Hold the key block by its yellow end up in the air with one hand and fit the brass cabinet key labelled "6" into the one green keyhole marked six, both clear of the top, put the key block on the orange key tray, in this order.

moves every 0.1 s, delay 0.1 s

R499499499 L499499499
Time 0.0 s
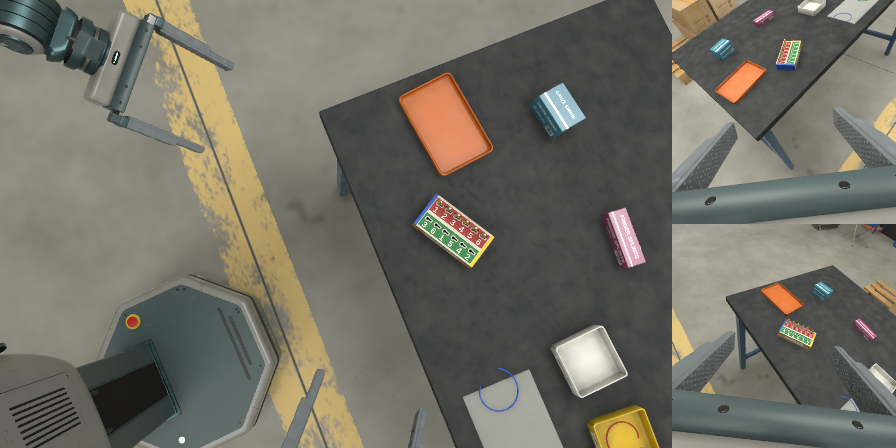C584 R513669211531560574594492467128e521672094 L453692315573566481468508405128e319654333

R499501499 L499501499
R499506499e500508500 L499506499e502508501
R500514498e500515499 L499513499e502515501
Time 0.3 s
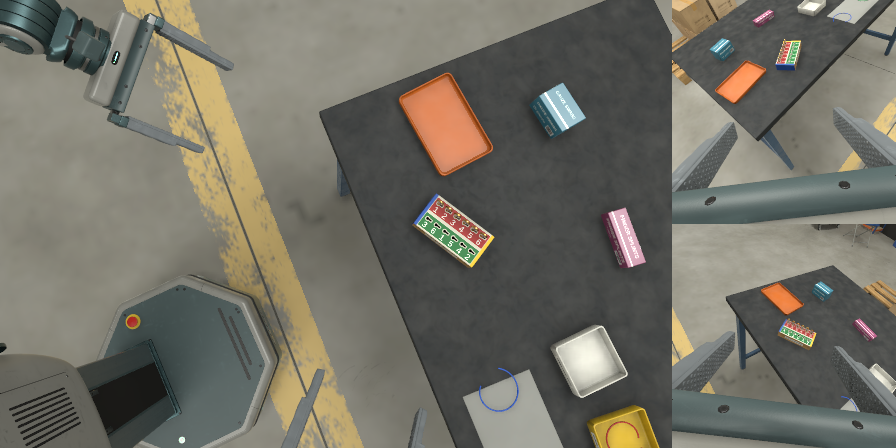C584 R513669211531560574594492467128e521672094 L453692315573566481468508405128e319654333

R500522498e500524499 L500521498e502524501
R500529498e500530499 L500529499e502528501
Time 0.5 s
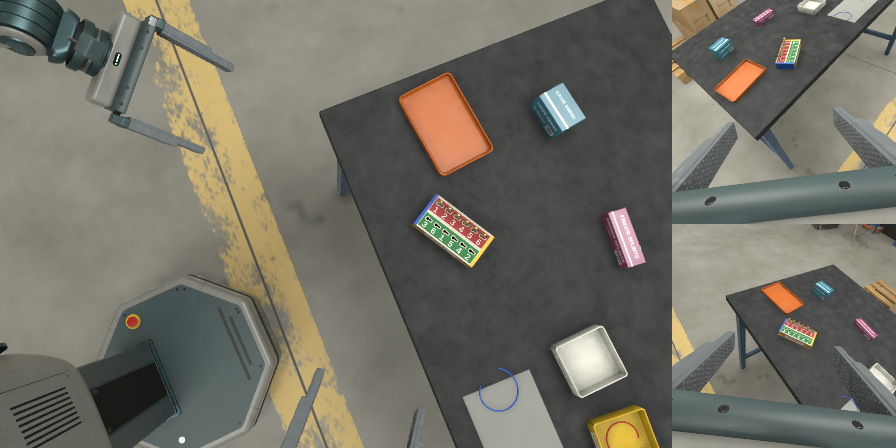C584 R513671211531560574594492467128e521674094 L453693315573566481468508405128e319655333

R499532499e499533499 L500532499e501530501
R499528499e499529500 L499528499e502527500
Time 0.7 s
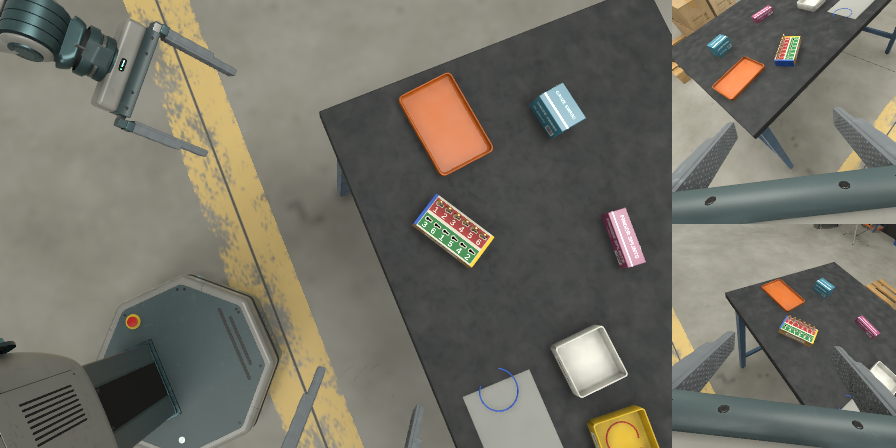C584 R513677211531560574594492467128e521681094 L453700315573566481468508405128e319662333

R499525499e500526500 L499524498e501525501
R499525499e500526500 L499524498e501525501
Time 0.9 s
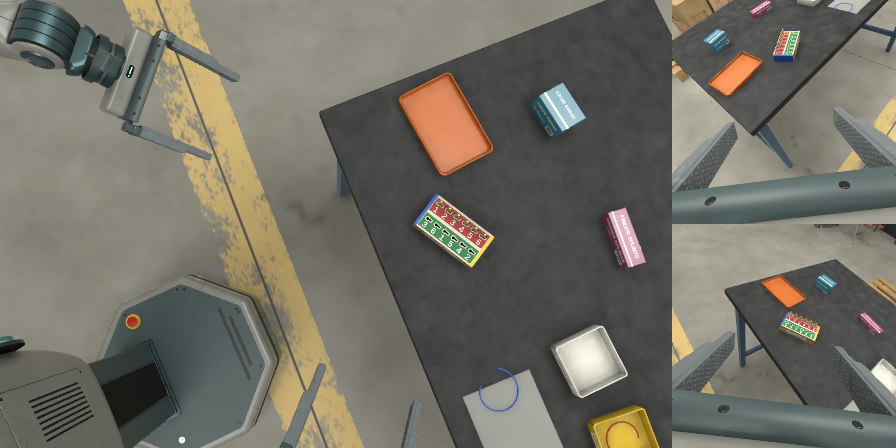C584 R513682211531560574594492467128e521684094 L453704315573566481468508405128e319664333

R499525499e500526500 L499524499e502526501
R499523499e500525500 L500523499e502525501
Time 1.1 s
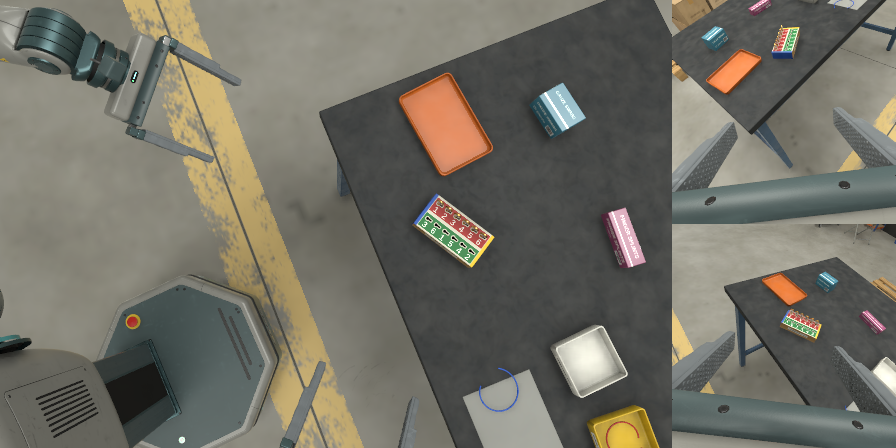C584 R513687211531560574594492467128e521690094 L453709315573566481469508405128e319671333

R499521499e500523500 L500521499e502523501
R499520498e500522500 L499520499e502522501
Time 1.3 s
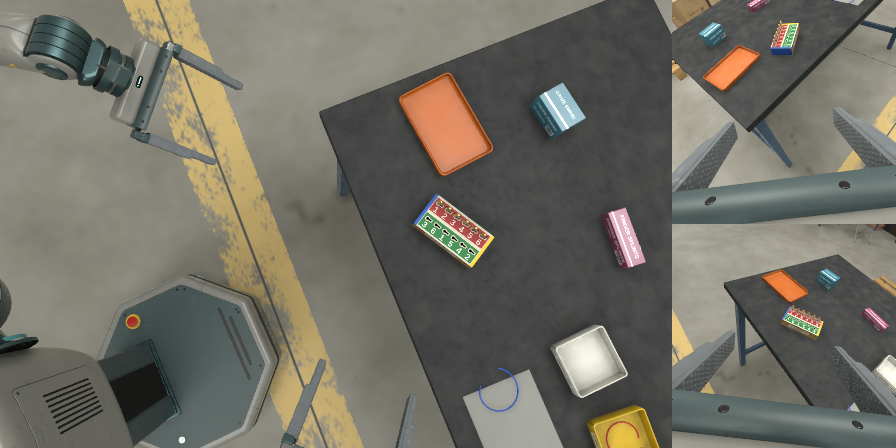C584 R513690211531560574594492467128e521692094 L453712315573566481469508405128e319673333

R499520498e500522500 L499519499e502522501
R500520498e500522500 L499519499e502522501
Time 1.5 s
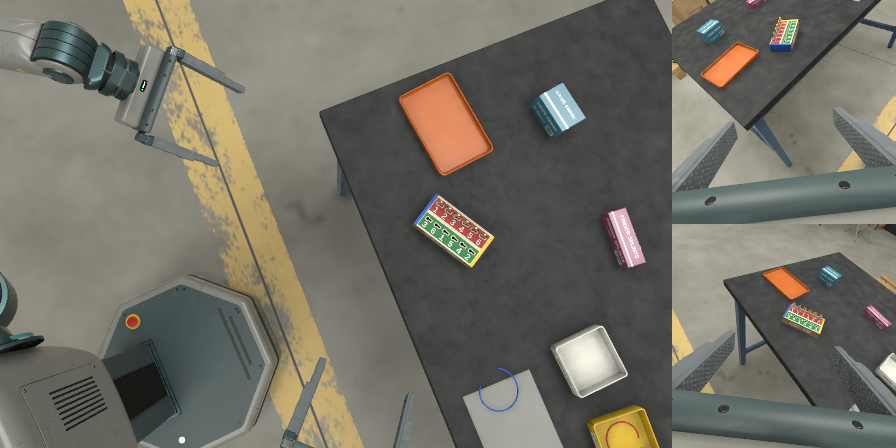C584 R513694211531560574594492467128e521698094 L453717315573566481468508405128e319678333

R500521499e500522500 L500520499e502523501
R500521499e500523500 L500521499e502524501
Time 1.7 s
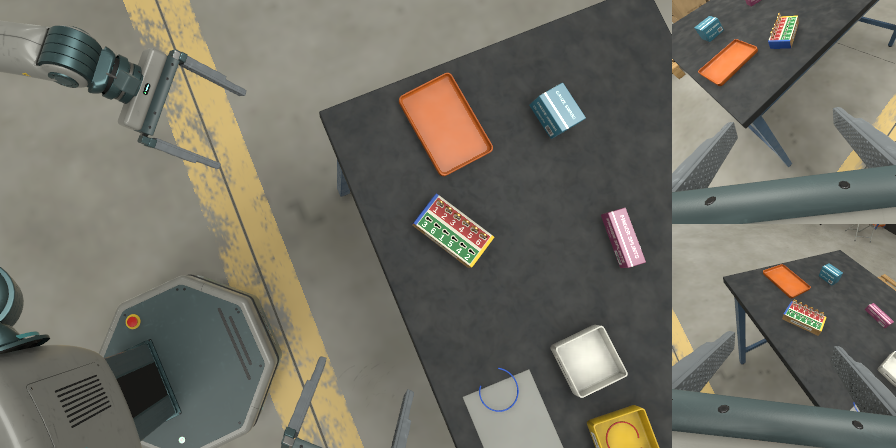C584 R513698211531560574594492467128e521701094 L453720315573566481469508405128e319682333

R499518499e501521501 L500519499e502523501
R499512499e501516502 L499512499e502522500
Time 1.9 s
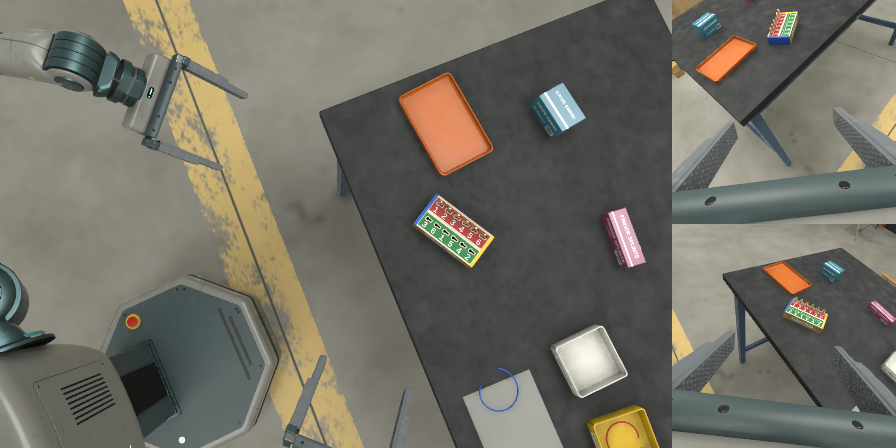C584 R513702211531560574594492467128e521705094 L453724315573566481468508405128e319685333

Le503514501
hold
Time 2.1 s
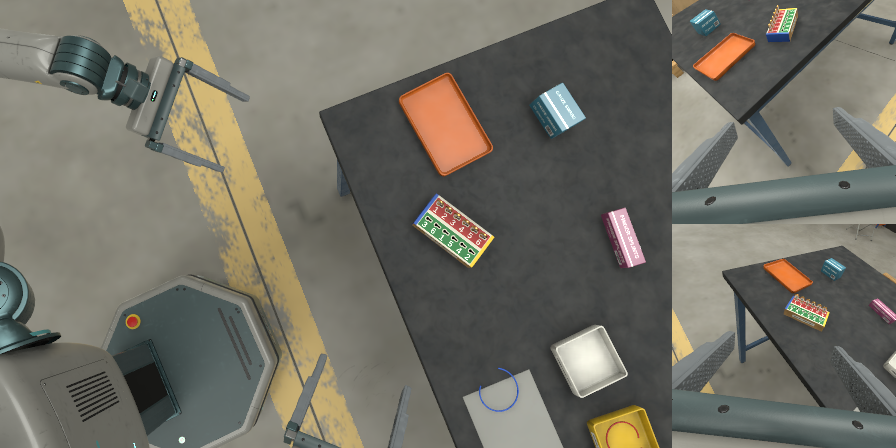C584 R513704211530560574594492467128e521707094 L453726315573566481469508405128e319689333

hold
hold
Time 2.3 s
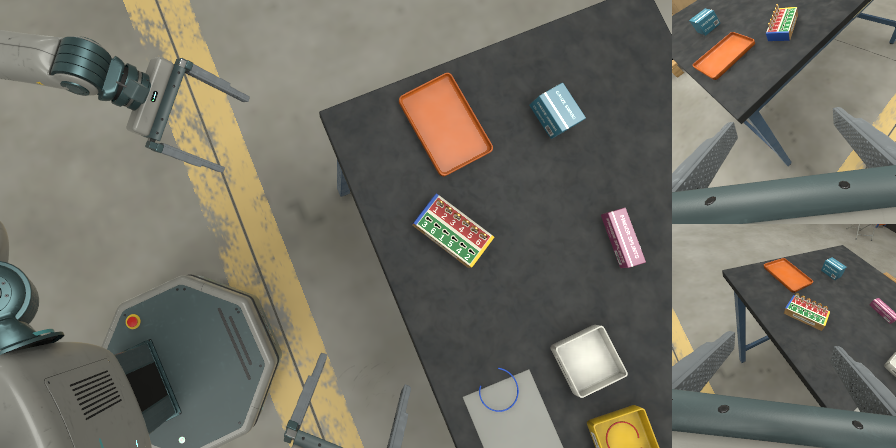C584 R513704211531560574594492467128e521707094 L453726315573566481469508405128e319689333

hold
hold
R501500501 L508500495501501501500
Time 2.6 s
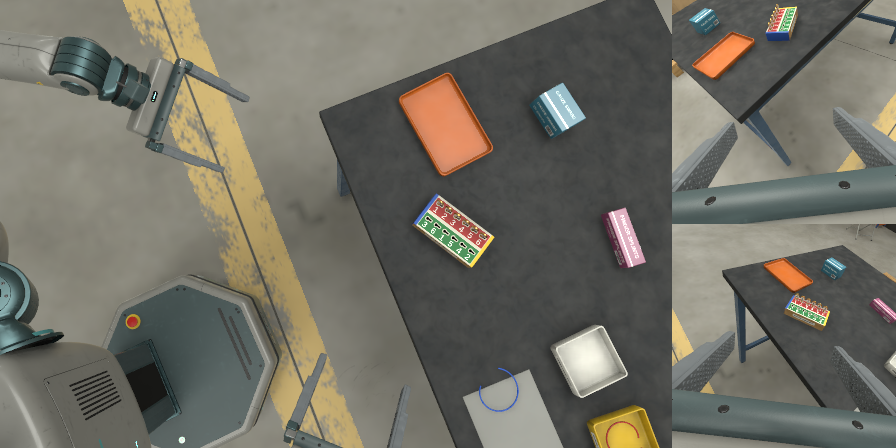C584 R513704211531560574594492467128e521707094 L453726315573566481468508405128e319689333

R503501503 L518500491501501502500
R507502507 L534501485501502503500
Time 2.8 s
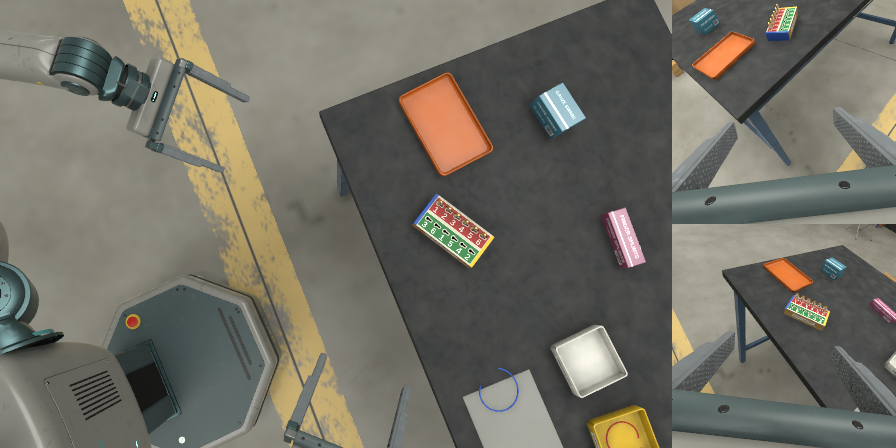C584 R513704211531560574594492467128e521707094 L453726315573566481468508405128e320689333

R510503509 L546502481501503505500
R511503513501500501500 L554502477502504505500
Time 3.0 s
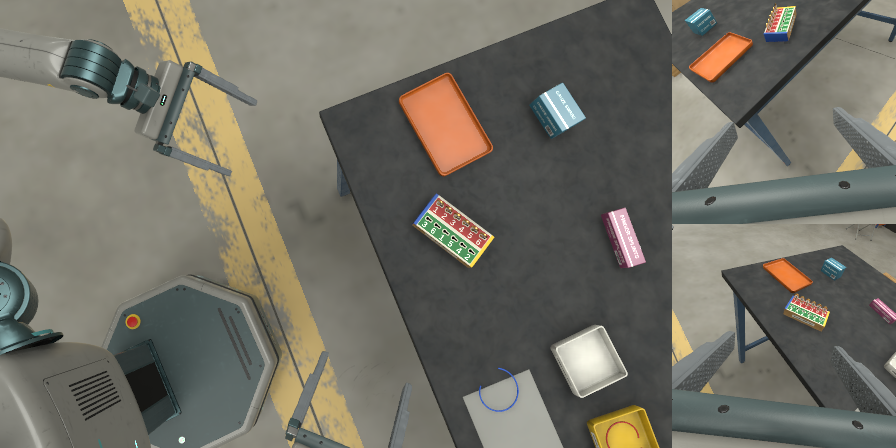C584 R515705213531560574594492467128e522708096 L460727312571568480467508406128e332695339

R513504515501501501487 L558502475503504506497
R513506519 L559502474503504506500
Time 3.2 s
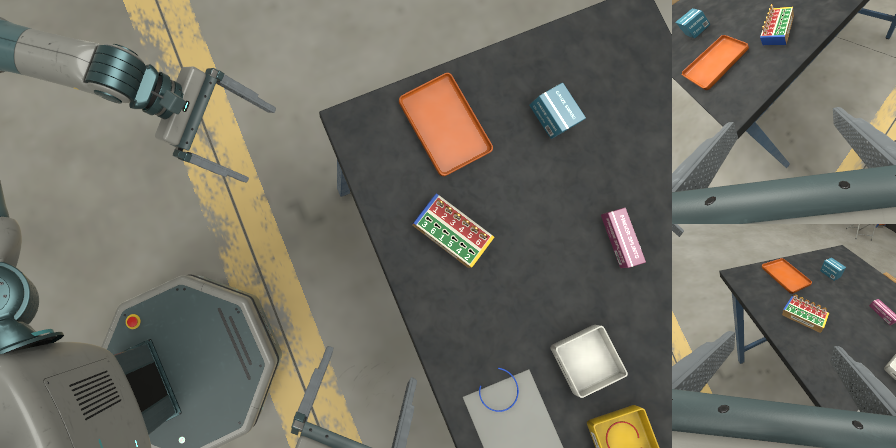C584 R516705214530560574594492467128e522708097 L467727309569570479465507407128e340698341

R513509520501501501480 L559502474503504506500
R511512522 L559502474502504506500
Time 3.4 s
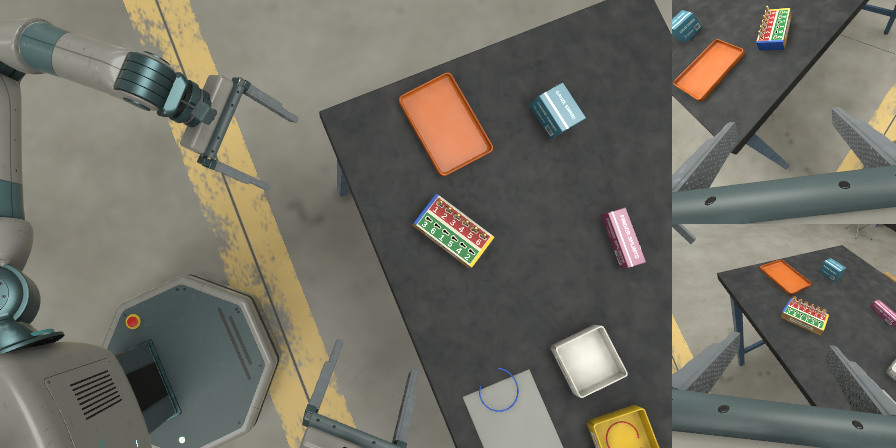C584 R519706219530560574594493467102e523710101 L480728304565573479461507408125e363705344

R510514522501501501478 L559502474502504506496
R506516522502501501500 L558502474503504506500
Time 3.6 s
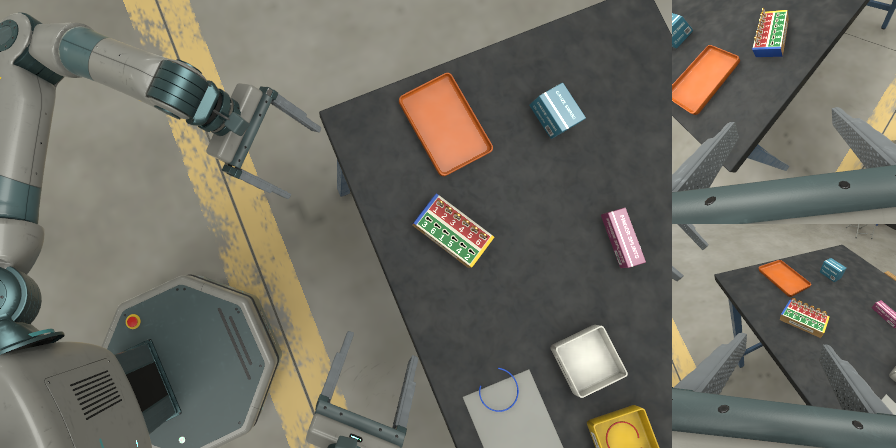C584 R521709223530560574594494467084e523712105 L490729300561576477459507409121e378708344

R502519521502501501479 L558502474503504506500
R498521520502501501500 L559501474503504505500
